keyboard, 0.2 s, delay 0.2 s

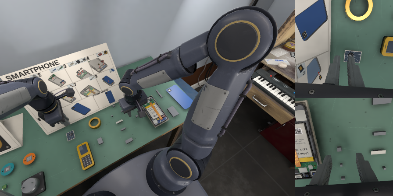R -60 569 324, -3 100 6, -87 0 -50, 42. L -355 551 265, 1 100 1, 50 0 -87, 12. Base. Camera 638, 0 82 58, 100 0 0

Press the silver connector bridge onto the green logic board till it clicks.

R> a25 f6 s6 i1 j1
